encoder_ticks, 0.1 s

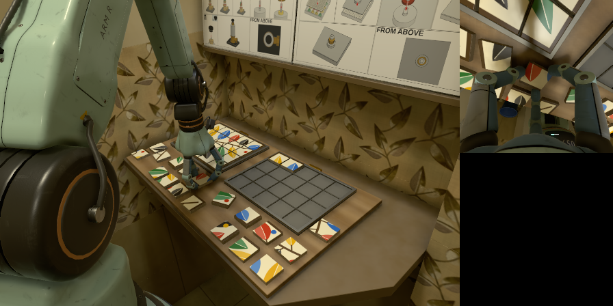R joints -22 33 116 -7 24 140, 389 170 830, 0 0 -100, -36 -93 0, 45, tips 0 -29 145, 28 15 146, -28 14 146. Torso joints 276. Base. Camera -103 -288 1294, 70 50 -51, 54 -84 -9
1795,2424,3363,1966,2322,3638,45,0,-29,145,28,15,146,-28,14,146,276,0,0,2048

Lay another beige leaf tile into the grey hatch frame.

1799,2406,3364,1971,2339,3606,30,0,-20,142,11,7,140,-12,7,141,276,0,0,2048
